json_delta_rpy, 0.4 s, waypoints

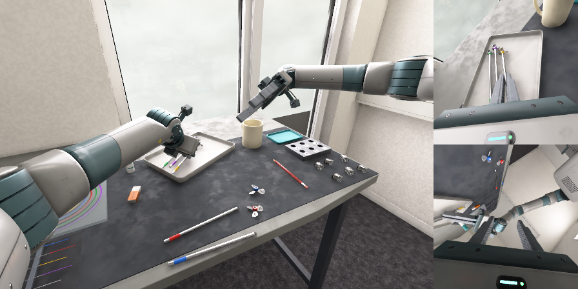R 639 -242 208, -24 95 -21, -67 0 75, 66. L 810 -120 29, 52 -47 -71, -80 -57 -22, 7. Camera 197 164 409, 74 -49 -46, -57 -82 -3

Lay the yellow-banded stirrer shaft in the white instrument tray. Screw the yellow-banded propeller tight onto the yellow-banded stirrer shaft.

{"right": {"position": {"x": 0.1, "y": 0.2, "z": 0.6}, "rotation": {"roll": 2.4, "pitch": -9.6, "yaw": 2.0}}, "left": {"position": {"x": 0.0, "y": -0.5, "z": -2.8}, "rotation": {"roll": 0.1, "pitch": 0.1, "yaw": 0.0}, "grip": 0.14}}
